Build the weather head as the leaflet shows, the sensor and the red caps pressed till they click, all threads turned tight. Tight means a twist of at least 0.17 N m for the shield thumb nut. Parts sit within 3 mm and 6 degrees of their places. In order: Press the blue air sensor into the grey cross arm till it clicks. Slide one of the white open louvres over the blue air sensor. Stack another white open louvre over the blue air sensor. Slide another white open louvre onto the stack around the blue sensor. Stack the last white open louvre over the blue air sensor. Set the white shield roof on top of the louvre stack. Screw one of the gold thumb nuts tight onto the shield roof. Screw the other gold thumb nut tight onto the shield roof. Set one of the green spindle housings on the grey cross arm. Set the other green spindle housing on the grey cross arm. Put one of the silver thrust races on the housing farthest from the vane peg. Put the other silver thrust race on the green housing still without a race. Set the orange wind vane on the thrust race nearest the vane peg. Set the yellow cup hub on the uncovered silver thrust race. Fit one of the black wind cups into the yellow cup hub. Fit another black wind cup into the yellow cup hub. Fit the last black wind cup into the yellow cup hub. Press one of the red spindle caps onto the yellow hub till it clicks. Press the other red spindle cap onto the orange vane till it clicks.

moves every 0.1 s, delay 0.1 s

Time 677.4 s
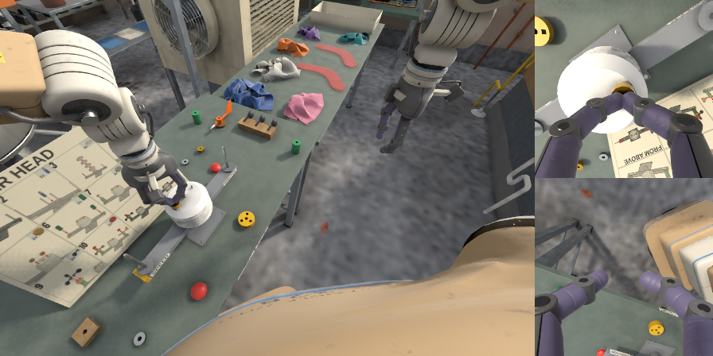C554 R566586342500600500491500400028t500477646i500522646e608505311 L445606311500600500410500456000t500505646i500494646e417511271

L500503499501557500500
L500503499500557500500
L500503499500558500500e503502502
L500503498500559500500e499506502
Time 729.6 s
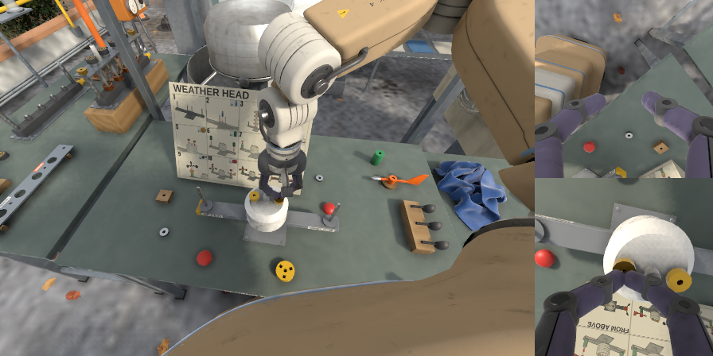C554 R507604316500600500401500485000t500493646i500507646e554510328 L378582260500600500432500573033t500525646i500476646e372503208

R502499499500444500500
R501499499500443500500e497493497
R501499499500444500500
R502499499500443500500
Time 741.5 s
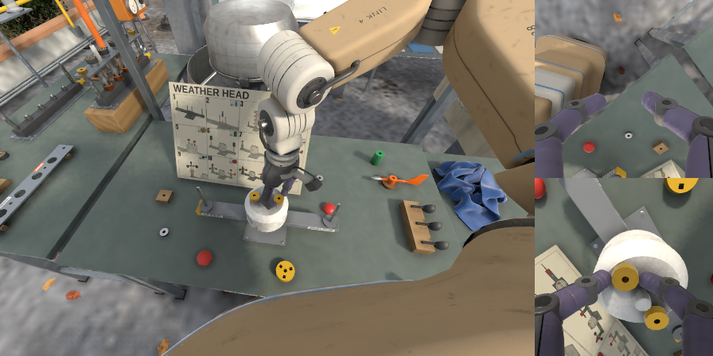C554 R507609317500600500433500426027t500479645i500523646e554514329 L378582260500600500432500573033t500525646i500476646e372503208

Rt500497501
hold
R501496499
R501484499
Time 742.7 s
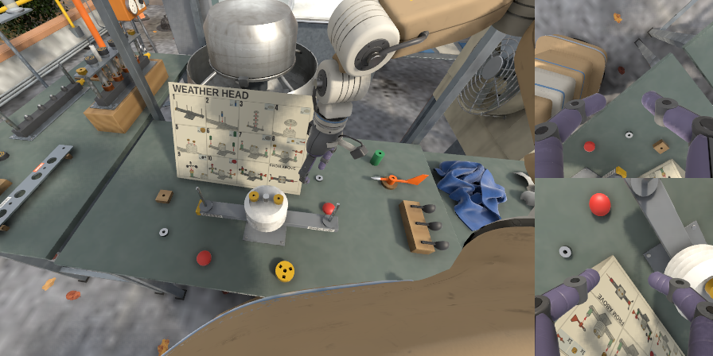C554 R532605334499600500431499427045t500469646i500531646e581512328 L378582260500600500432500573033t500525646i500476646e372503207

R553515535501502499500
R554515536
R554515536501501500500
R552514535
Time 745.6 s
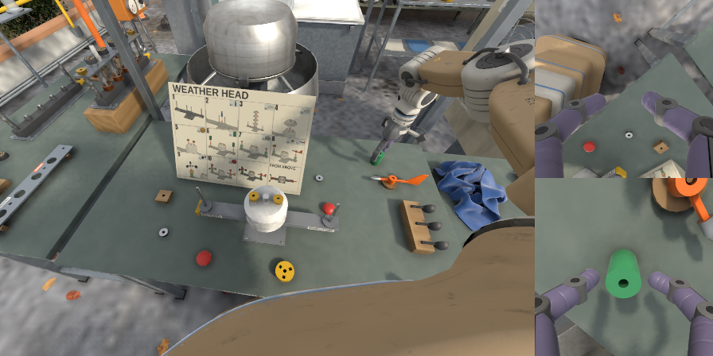C554 R596636378500600500428499431045t500469646i500531646e591543328 L378582260500600500432500573033t500525646i500476646e372503207

hold
Rt500505500i500496500
hold
Rt500505500i500496500
Rt500505500i500496500
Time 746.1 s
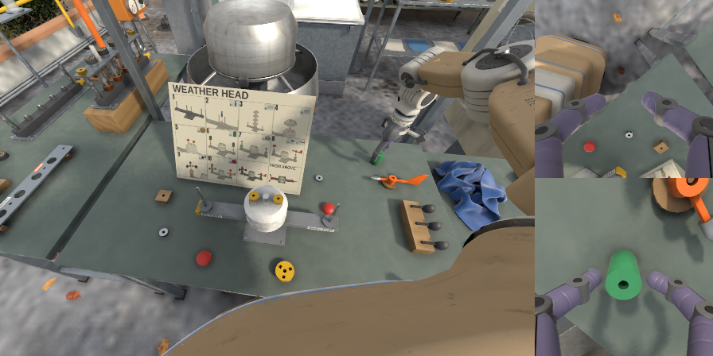C554 R596637379500600500428500431039t500473646i500528646e591543328 L378582260500600500432500573033t500525646i500476646e372503207

Rt500505500i500496500
Rt500505500i500496500
Rt500505500i500496500
Rt500504499i500495499
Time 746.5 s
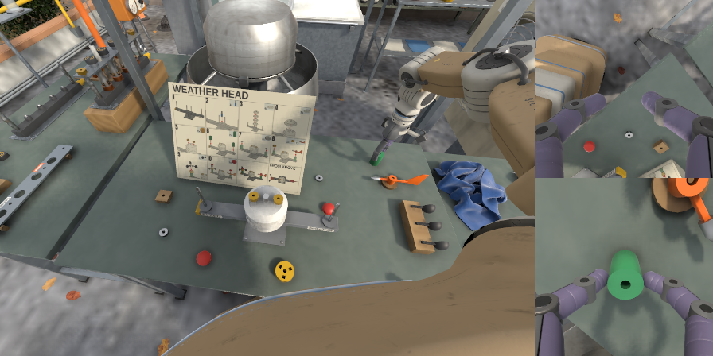C554 R596636379500600500428500431029t500479647i500524647e591543328 L378582260500600500432500573033t500525646i500476646e372503207

Rt500512495i500483494
Rt500519491i500472488
R499497498t500521491i500468486
R498488497
R494477495
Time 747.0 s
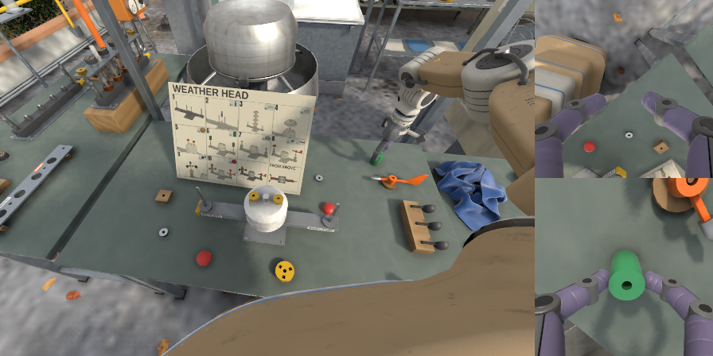C554 R596636379500600500428500431026t500481645i500523646e591543328 L378582260500600500432500573033t500525646i500476646e372503207

R482467489
R468462482
R458460477
R452463475e502479497
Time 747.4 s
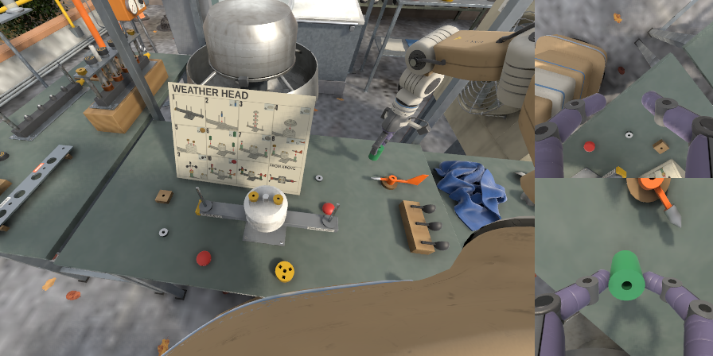C554 R588624375500600501428500431025t500481645i500523646e599533325 L378582260500600500432500573033t500525646i500476646e372503207

R447468473e494477501
R446475472e486476504
R444477471e481478506
R445477471498501500500e476478507
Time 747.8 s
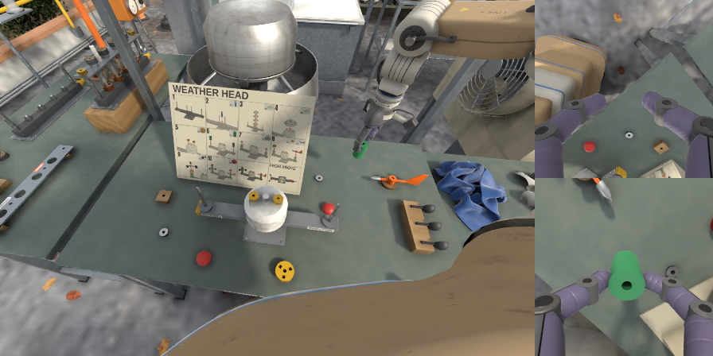C554 R567611364500600502428501431025t500481645i500523646e599524324 L378582260500600500432500573033t500525646i500476646e372503207

R452480474e475481507
R460484478e474483506
R470488484e479486504
R480491489e484489502
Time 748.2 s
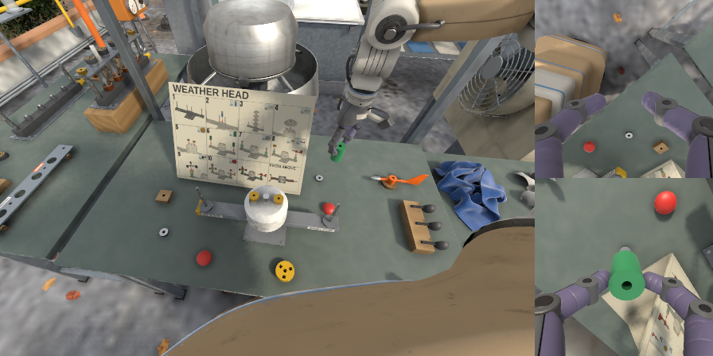C554 R547603353501600501427501431025t500481645i500523646e590515326 L378582260500600500432500573033t500525646i500476646e372503207

R490495494
hold
hold
hold
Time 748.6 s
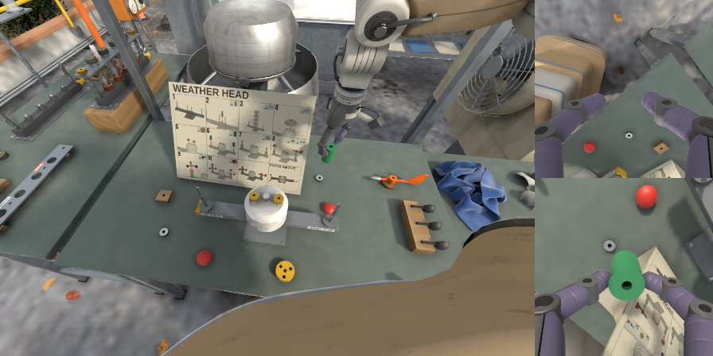C554 R542600351500600500427500431025t500481645i500523646e586512326 L378582260500600500432500573033t500525646i500476646e372503207

hold
hold
R502499499
hold
hold
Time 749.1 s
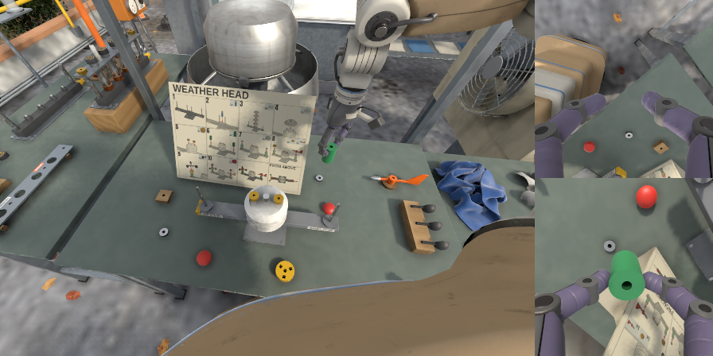C554 R542601351500600500427500431025t500481645i500523646e586512326 L378582260500600500432500573033t500525646i500476646e372503207

hold
B499502497
B496506487
B493513472
B490520458
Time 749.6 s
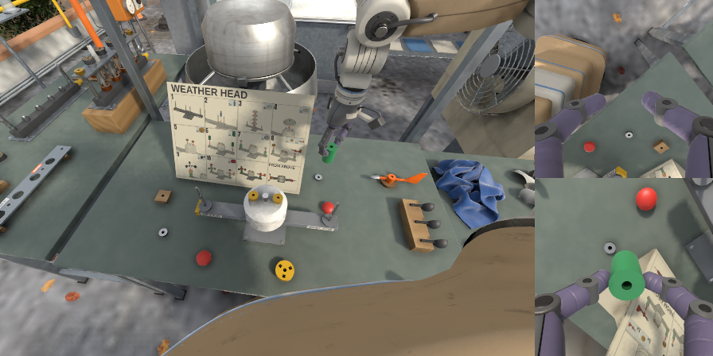C554 R542601351500600500427500431025t500481645i500523646e586512326 L378582260500600500432500573033t500525646i500476646e372503207

B486527445
B484531437
B483535430
B483535429
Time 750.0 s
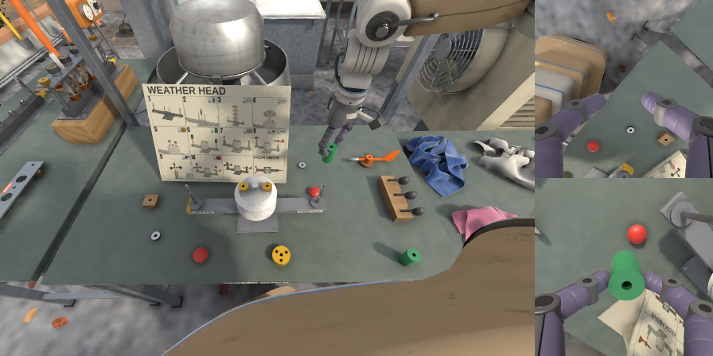C554 R542601350500600500427500431025t500481645i500523646e586512326 L378582259500600500432500573033t500525646i500476646e372503207

B483536427
B483534431
B485530440
B487526448
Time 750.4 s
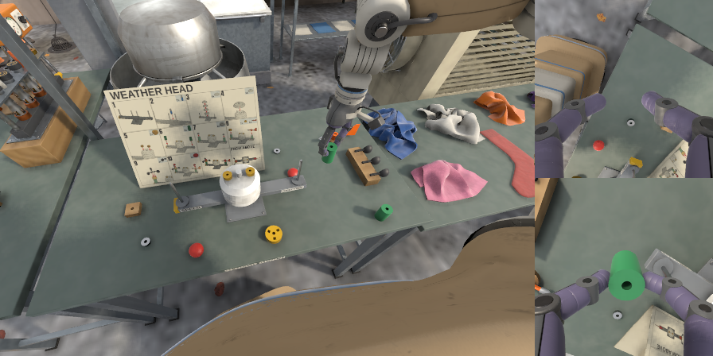C554 R542601351500600500427500431025t500481645i500523646e587512327 L378582260500600500432500573033t500525646i500476646e372503208

B490519461
B493512474
B497505489
hold
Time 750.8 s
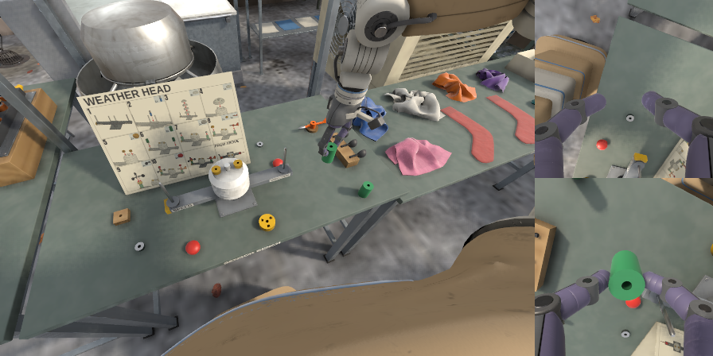C554 R542601351500600500427500431025t500481645i500523646e587513327 L378582260500600500432500573033t500525646i500476646e373502209

hold
hold
hold
R485491501
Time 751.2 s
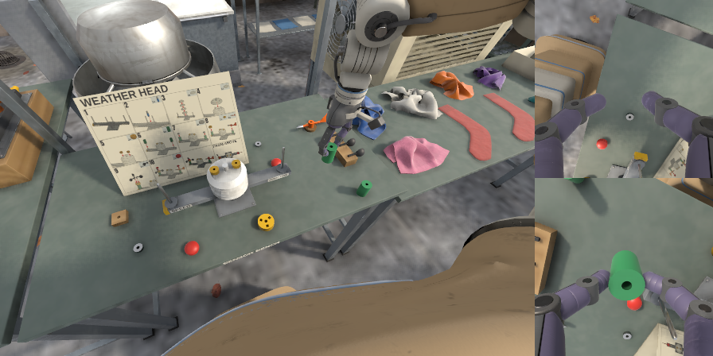C554 R542601351500600500427500431025t500481645i500523646e586512326 L378582260500600500432500573033t500525646i500476646e372503207

R469484506
R456480509
R451481509e448487502
R455487508e450488498
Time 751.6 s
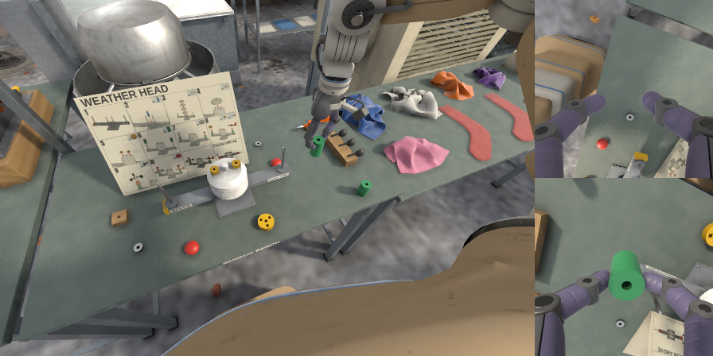C554 R530596353500600500427500431025t500481645i500523646e575510328 L378582260500600500432500573033t500525646i500476646e372503207

R464494506
R473500505501501501500
R483503503
R492502501
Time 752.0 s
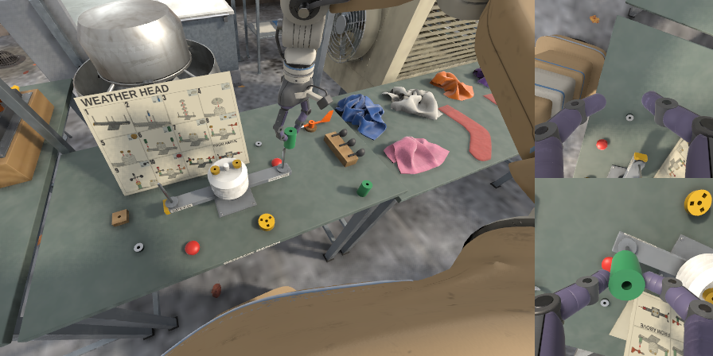C554 R514593356500600500427500432025t500481645i500523646e558507327 L378582260500600500432500573033t500525646i500476646e373503207

hold
Rt500519492i500468485
hold
hold
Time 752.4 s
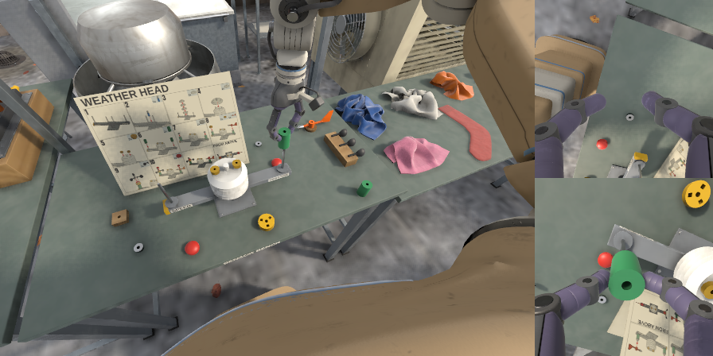C554 R511594356500600500427500432025t500481645i500523646e555508327 L378582260500600500432500573033t500525646i500476646e372503207

hold
R503499499
hold
hold
hold
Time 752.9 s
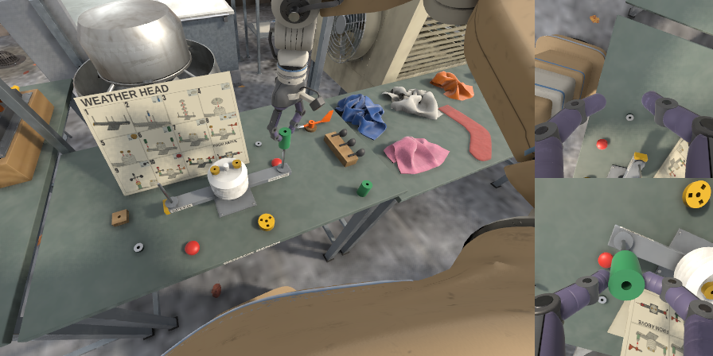C554 R512594356500600500427500432025t500481645i500523646e556508327 L378582260500600500432500573033t500525646i500476646e372503207

R502501500
R503502501
R503503500
R502504499
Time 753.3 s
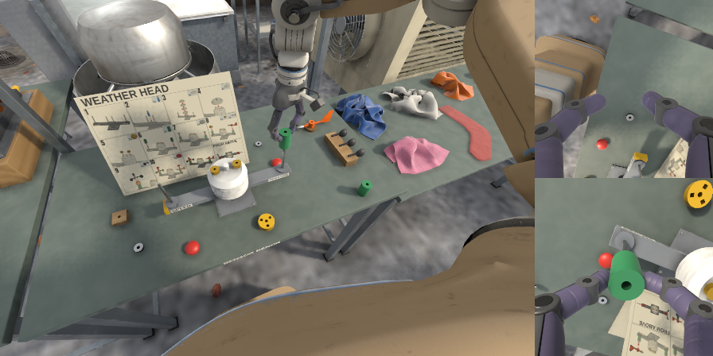C554 R512594357500600500427500432025t500481645i500523646e556508327 L378582260500600500432500573033t500525646i500476646e372503207

R501505499
R502506499
R502513499
R502522498
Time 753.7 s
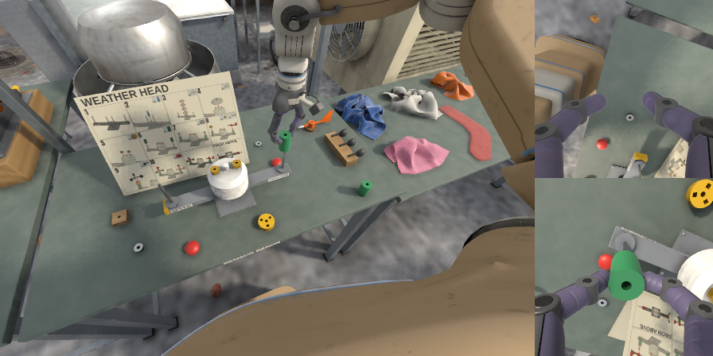C554 R512597357500600500427500432025t500481645i500523646e556510328 L378582260500600500432500573033t500525646i500476646e372503207

R502530499
R501534499
R501532499
R502526499
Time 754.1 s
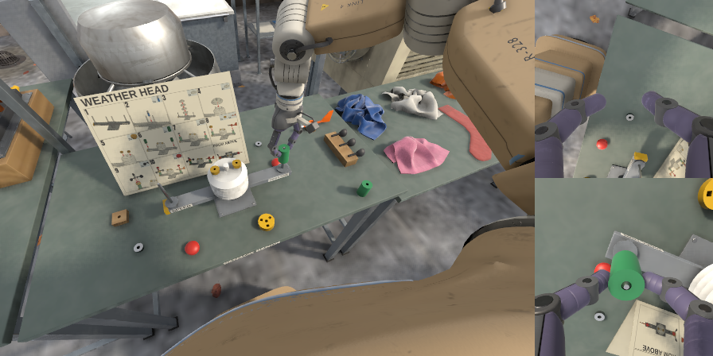C554 R512611357500600500427500432025t500481645i500523646e555518330 L378582260500600500432500573033t500525646i500476646e372503207

R502519499
R502512498
R501505499
R501501499
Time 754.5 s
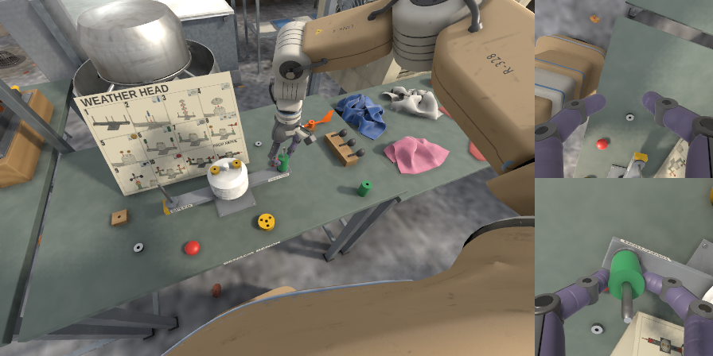C554 R512619357500600500427500432025t500481645i500523646e554524331 L378582260500600500432500573033t500525646i500476646e372503207

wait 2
R502499499t500515495i500476491
R502498499t500505499i500491498
R502497499t500499500i500501500
R501495499t500497500i500503500
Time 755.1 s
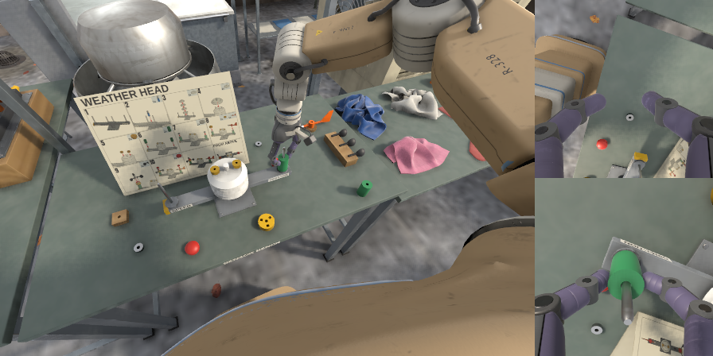C554 R512619357500600500427500432026t500480646i500523646e554524331 L378582260500600500432500573033t500525646i500476646e372503207

R501484499t500495500i500505500
R502470499t500490500i500508500e500480496
R507455498
R516451496t500495500i500502501
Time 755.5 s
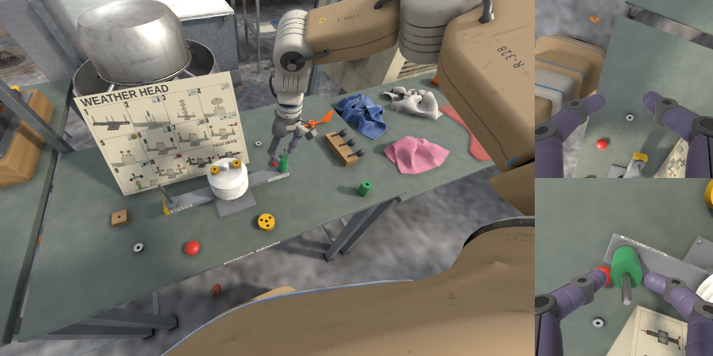C554 R512612357500600500427500432037t500474646i500528646e555519330 L378582260500600500432500573033t500525646i500476646e372503207

R535471493
R553498489i500499500
R562516488
R560523489e547511496
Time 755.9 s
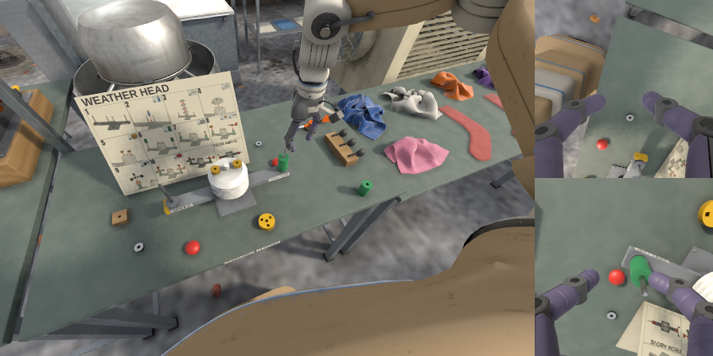C554 R526601355500600501427500432045t500469646i500531647e571511329 L378582260500600500432500573033t500525646i500476646e373503207

R559526488e548518493
R558526488e548522490
R557525488e545522486
R556525488e541523483
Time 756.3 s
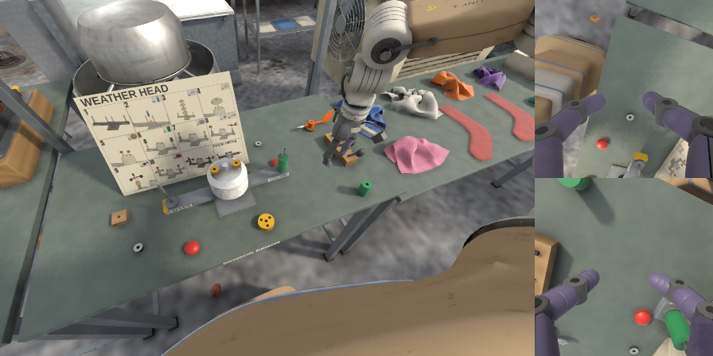C554 R551612351499600500427500432045t500469646i500531646e593518326 L378582260500600500432500573033t500525646i500476646e372503207

R550522489e535521482
R540517492e527517484
R530512494e520514487
R521509495e512512491
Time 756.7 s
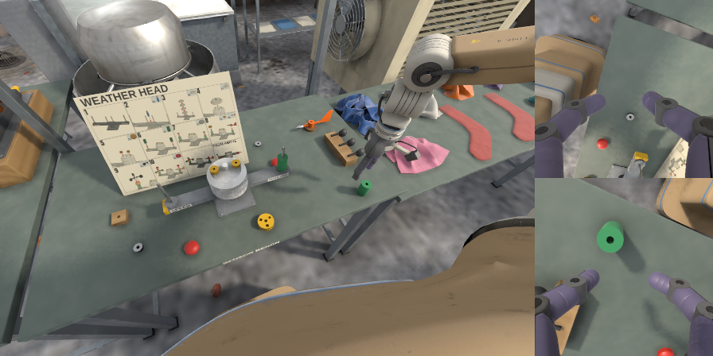C554 R571622347499600500427500432045t500469646i500531646e609527318 L378582260500600500432500573033t500525646i500476646e372503207

R510504497
hold
hold
hold
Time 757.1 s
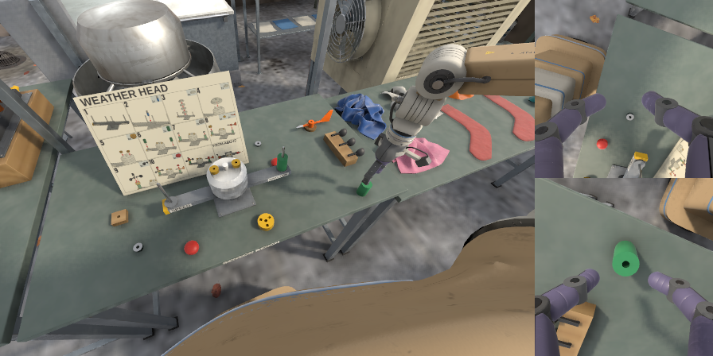C554 R577624346500600500427500432045t500469646i500531646e614530315 L378581260500600500432500573033t500525646i500476646e372502208

hold
hold
R499498499
hold
hold
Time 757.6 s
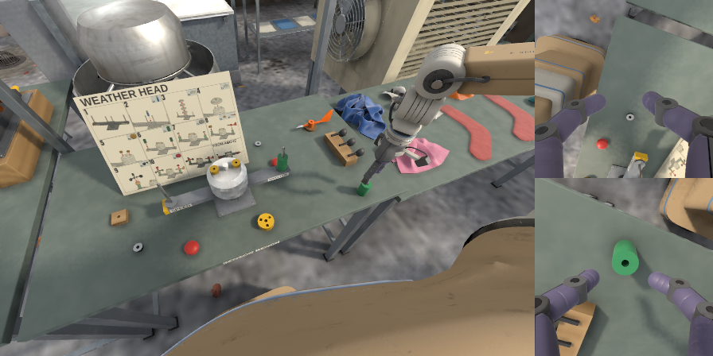C554 R577624346500600500427500432045t500469646i500531646e613530315 L378581260500600500432500573033t500525646i500476646e372502208

hold
R499510498
R499521498
R500523499e495514506
R500518499e496512504
